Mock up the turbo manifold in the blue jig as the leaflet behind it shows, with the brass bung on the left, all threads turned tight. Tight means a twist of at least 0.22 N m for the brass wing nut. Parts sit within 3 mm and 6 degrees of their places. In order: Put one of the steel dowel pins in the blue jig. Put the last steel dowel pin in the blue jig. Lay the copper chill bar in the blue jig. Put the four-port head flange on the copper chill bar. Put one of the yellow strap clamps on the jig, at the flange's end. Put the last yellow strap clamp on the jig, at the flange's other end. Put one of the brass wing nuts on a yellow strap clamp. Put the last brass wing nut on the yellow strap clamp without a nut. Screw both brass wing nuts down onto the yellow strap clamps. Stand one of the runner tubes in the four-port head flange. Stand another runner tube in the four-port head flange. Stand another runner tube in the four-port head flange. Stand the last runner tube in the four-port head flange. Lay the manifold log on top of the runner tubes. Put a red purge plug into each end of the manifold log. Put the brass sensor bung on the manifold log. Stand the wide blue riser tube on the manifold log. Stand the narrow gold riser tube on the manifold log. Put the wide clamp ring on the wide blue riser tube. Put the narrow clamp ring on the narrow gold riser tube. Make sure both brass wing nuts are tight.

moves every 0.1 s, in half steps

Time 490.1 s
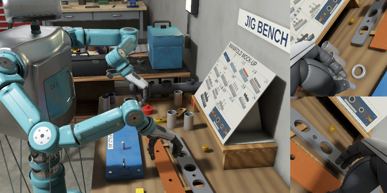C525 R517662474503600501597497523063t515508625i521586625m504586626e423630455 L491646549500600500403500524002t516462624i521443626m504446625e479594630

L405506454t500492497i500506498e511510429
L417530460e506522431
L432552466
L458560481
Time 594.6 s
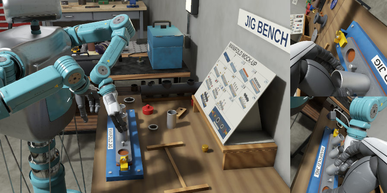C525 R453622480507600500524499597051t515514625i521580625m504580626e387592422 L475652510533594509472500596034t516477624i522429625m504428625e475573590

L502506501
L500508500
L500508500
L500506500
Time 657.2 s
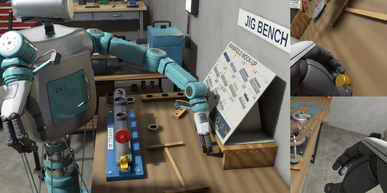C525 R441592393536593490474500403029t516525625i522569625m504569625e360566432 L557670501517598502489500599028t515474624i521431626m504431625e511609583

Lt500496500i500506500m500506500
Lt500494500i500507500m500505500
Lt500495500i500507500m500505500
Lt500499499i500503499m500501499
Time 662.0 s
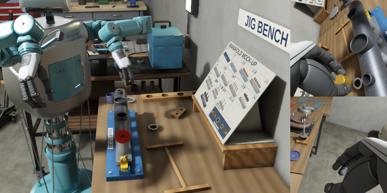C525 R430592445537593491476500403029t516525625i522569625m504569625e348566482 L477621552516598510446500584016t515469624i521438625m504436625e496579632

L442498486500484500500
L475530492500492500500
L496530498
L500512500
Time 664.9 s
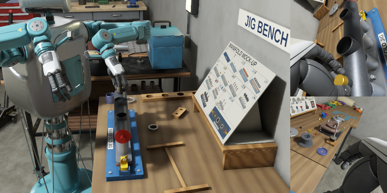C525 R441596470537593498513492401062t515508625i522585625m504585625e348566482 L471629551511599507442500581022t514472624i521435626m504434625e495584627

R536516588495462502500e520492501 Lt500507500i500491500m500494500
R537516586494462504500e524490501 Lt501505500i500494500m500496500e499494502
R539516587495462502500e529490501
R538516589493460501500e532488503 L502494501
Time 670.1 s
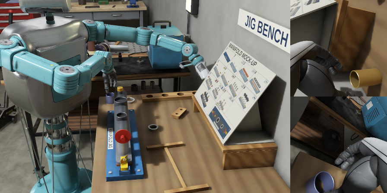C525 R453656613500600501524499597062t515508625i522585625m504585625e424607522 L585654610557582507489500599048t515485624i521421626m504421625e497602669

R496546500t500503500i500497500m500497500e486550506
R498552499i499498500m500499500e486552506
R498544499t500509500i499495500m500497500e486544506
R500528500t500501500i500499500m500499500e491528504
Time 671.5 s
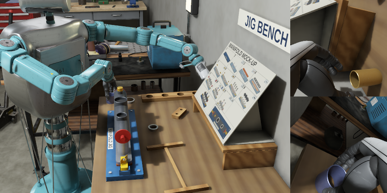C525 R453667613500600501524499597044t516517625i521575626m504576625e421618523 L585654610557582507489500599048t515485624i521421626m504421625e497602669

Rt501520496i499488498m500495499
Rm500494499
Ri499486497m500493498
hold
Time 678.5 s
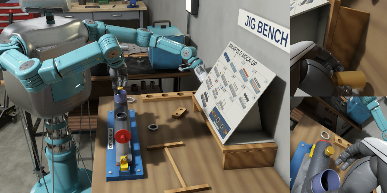C525 R473617529501600500524500597058t515510625i521583625m504583625e405592494 L583656610557582507489500599028t515474624i522431625m504430625e497604669

R450438497 L445432492e492454559
R425460493 L420450489
R403484491e423502452 L403468484
R395496491e412508453 L393480481499502502500
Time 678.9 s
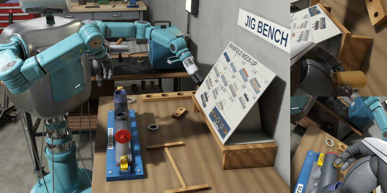C525 R456610528501600499525500597058t515510625i521583625m504583625e394590487 L566646608558581507489500599028t515474624i522431625m504430625e494596682

R393500490e408510460 L390482478
R395504491e409512467 L393484472499508502500
R396510492e402512472 L397482464499512502500
R405518492 L403480453500516500500
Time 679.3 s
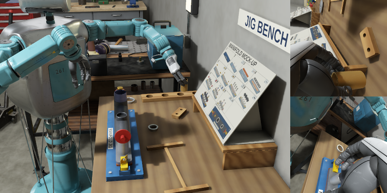C525 R434611526502600499525500597058t515510625i521583625m504583625e374592479 L544642601558582503495500600028t515474624i522431625m504430625e490595690

R422522494 L409476440500516500500
R454518497 L419478430501516503500
R485508499 L430476422502516501500
L438474415500516500500
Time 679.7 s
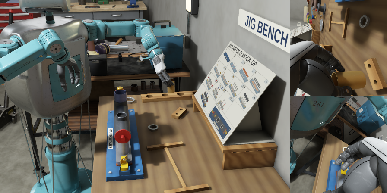C525 R426613525501600500525500597058t515510625i521583625m504583625e363594478 L527638586558582497507499600028t515474624i522431625m504430625e493595684

L444470411500516500500
L445470409500516500500e526488423
L448472408500516500500e522484417
L448472408500516500500e517486414
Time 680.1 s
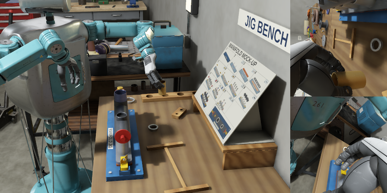C525 R426614525501600500524500597058t515510625i521583625m504583625e363594477 L516631566557581490518499598028t515474624i522431625m504430625e498593668

L448470408499516502500e511488416
L448470408497516501500e506486413
L448472408498516499500
L448474408500516500500
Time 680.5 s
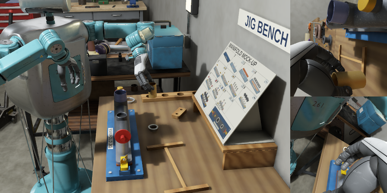C525 R426614525501600500524500597058t515510625i521583625m504583625e363594477 L505626546555582484529499596028t515474624i522431625m504430625e500590650

L450470409500516500500
L448470408500516500500
L448472408498516499500
L448472408498516499500e470480413
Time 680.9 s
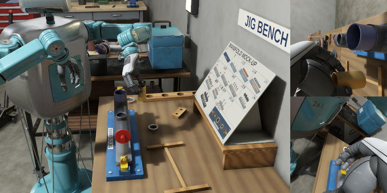C525 R426613525501600500524500597058t515510625i521583625m504583625e363594477 L494620526553582477540499592028t515474624i522431625m504430625e497587630

L450472409498516499500e464478412
L450470409498514499500
L450472409500514500500
L451482412500516500500
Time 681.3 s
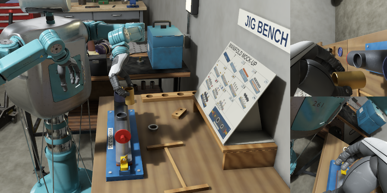C525 R426614525501600500524500597058t515510625i521583625m504583625e363594478 L483614507550582472550499587028t515474624i522431625m504430625e488583612

L453496420498516499500e446488430
L471520447498510499500e464492457
L489534478498506499500e488504485
L499530497e501510498
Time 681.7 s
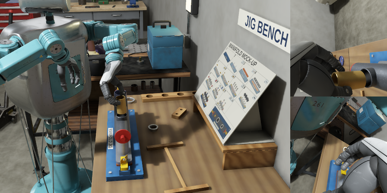C525 R426613525501600500524500597058t515510625i521583625m504583625e363594478 L477618497548582468556499583028t515474624i522431625m504430625e480582602

Le503508499
hold
L500500500
hold
hold
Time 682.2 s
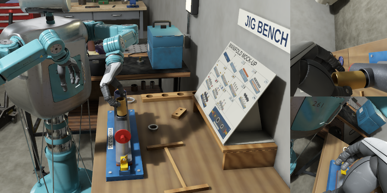C525 R426613525501600500524500597058t515510625i521583625m504583625e363594478 L477619497548581468556499583028t515474624i522431625m504430625e480583602

hold
L502500501
hold
hold
hold
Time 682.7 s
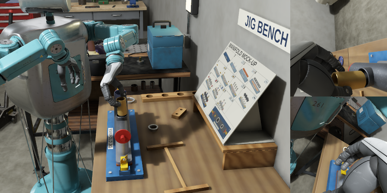C525 R426613525501600500524500597058t515510625i521583625m504583625e363594478 L478619498548581468556499583028t515474624i522431625m504430625e480583602

L500500500502500505500
L500500500502500510500
L498500499501500507500t502483495i498513497m501507498
hold
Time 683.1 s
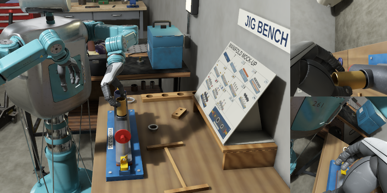C525 R426614525501600500524500597058t515510625i521583625m504583625e363594478 L477619497545584469556501583028t516474624i521431625m504430625e480584602

L500502500
L500506500
L502508501
L500508500
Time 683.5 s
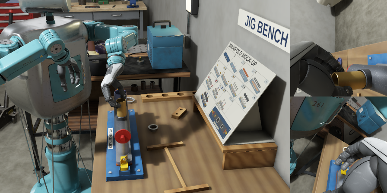C525 R426614525501600500524500597058t515510625i521583625m504583625e363594478 L477620497545584469556501583028t516474624i520431625m504431625e480585602

L500506500
L500508500
L500510500
L499510502
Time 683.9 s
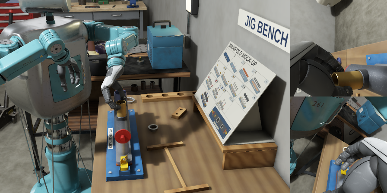C525 R426614525501600500524500597058t515510625i521583625m504583625e363594478 L477622497545584469556501583028t516474624i520431625m504431625e480586602

L501506503
hold
hold
L500502500t500487497i500509498m500504499
Lt500495499i500503499m500501499
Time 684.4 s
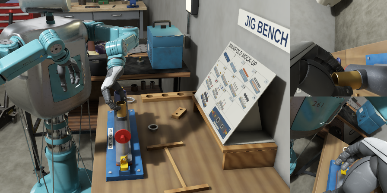C525 R426613525501600500524500597058t515510625i521583625m504583625e363594478 L477623498545584469556501583028t516474624i520431625m504431625e480586602

Lt500501500i500499500m500499500
Lt500501500i500499500m500499500
Lt500502500i500499500m500499500
Lt500502500i500498500m500498500
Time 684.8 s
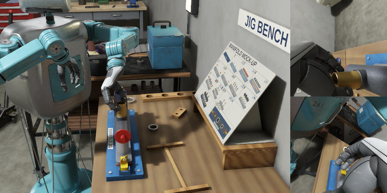C525 R426613525501600500524500597058t515510625i521583625m504583625e363594478 L477623498545584469556501583032t516476624i520429625m504429625e480586602

Lt500507500i500494500m500494500
Li500494500m500493500
Li501497500m500496500
hold
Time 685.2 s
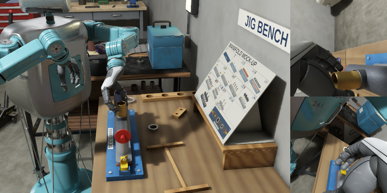C525 R426613525501600500524500597058t515510625i521583625m504583625e363594478 L477623498545584469556501583045t516482624i520423625m504422625e480586602

L500494500t499501500m500501500
L500470500
R501500503t500498500i500503500m501503500 L504444502
R512508520500502500500t500493500i500507500m501507500 L513432509e500454504
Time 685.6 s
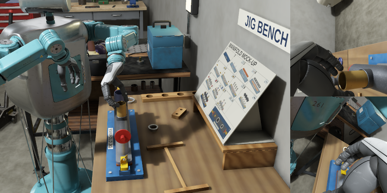C525 R426614525501600500524500597059t515510625i521584625m504584625e363594478 L478617498545584469556501583045t515483624i521423625m504423625e480584602

R526518542500506500500 L528436521e510456521
R538526566500510500500 L553454538
R546532582500512500500 L570476551
R551534589500514500500 L578490558
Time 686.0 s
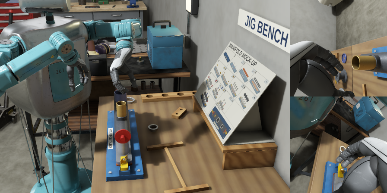C525 R433619538501600499530500595071t515504625i521590625m505590625e373596479 L487607505545584469556501583045t515483624i521423625m504423625e485578609

R552536592501514498500e574506522 L577498560
R552536592503514499500 L577502560
R552534592503514499500 L578502558
R552536592500514500500 L578504558
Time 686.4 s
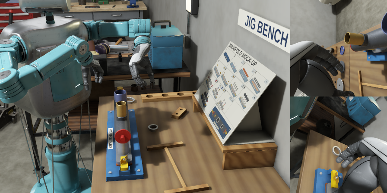C525 R444626557500600500540500592072t515503625i521590625m505590625e389598485 L504607517545584468556501583045t515483624i521423625m504423625e492581620

R553536590500514500500 L578512558e522510549
R553536590501514498500 L569518551
R555536591501516498500 L555522542
R552536592501516498500e572508566 L533516523
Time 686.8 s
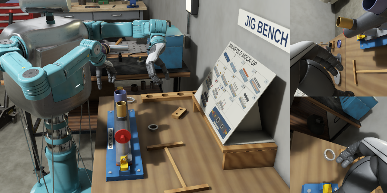C525 R456634576500600500549500587072t515503625i521590625m505590625e406600496 L518610528545584468556501583045t515483624i521423625m504423625e496584629

R552536592501514498500e567508570
R553536590501514498500e563510575 L500500500
R553538590500514500500
R553540590500514500500
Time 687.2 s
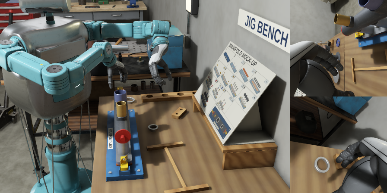C525 R466642596500600500558500582072t515503625i521590625m505590625e420602512 L520611529545584469556501583045t515483624i521423625m504423625e496585630

R552544587501514498500e542508584
R545560575501516498500e531516576
R536576557501516498500e518532565
R523584534501512498500
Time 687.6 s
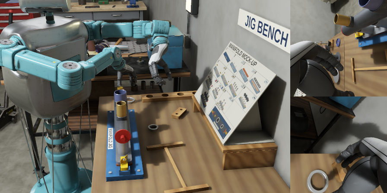C525 R476654612499600500566500575072t515503625i521590625m505590625e427606529 L520611529545584469556501583045t515483624i521423625m504423625e496585630

R512576515501508498500e495552527
R504546505500506500500e494540512
R502516501e495518504
R500502500e498502499
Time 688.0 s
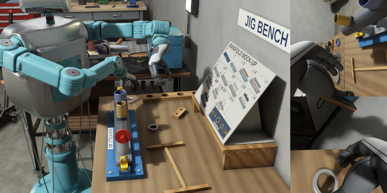C525 R477664614499600500569500572072t515503625i521590625m505590625e426614532 L520611529545584469556501583045t515483624i521423625m504423625e496585630

hold
hold
R503518499
R502536501t500502500i500497500m500497500e492528507
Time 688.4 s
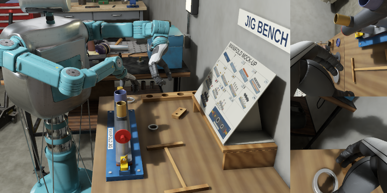C525 R477665614500600500569500572072t515503625i521590625m505590625e426614533 L520611529545584469556501583045t515483624i521423625m504423625e496585630

R499540502t500501500i500498500m500499500e489536508
R499534502t500506500i500495500m500498500e487534507
R500520500t500503500i500499500m500498500e491522504
Rt500505500i500496500m500497500
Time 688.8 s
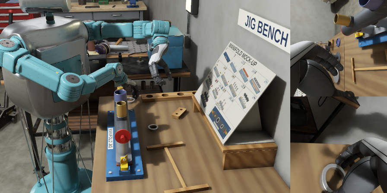C525 R477672614500600500569500572065t515507625i521586625m505588625e424621534 L520611529545584469556501583045t515483624i521423625m504423625e496585630

Rt500499500i500501500m500499500
Rt500501500i500497500m500498500
Rt500503500i500495500m500495500
hold
Rt500504500i500495500m500495500
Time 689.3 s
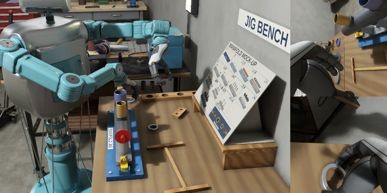C525 R477672614500600500569500572057t515510625i521581625m505583625e424621534 L520611529545584469556501583045t515483624i521423625m504423625e496585630

Rt500504500i500495500m500495500
Rt500499500i499500500
Rt500503500i500498500m499500500
Rt501510499i500495499m500499499
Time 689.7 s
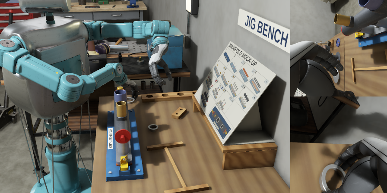C525 R477672614500600500569500572054t515511625i521579625m504580625e424621534 L520611529545584469556501583045t515483624i521423625m504423625e496585630

Rt501516498i500491499m500497499
Rt501516498i500490499m500496499
Rt500516498i500488499m500494500
Rm500493499
hold
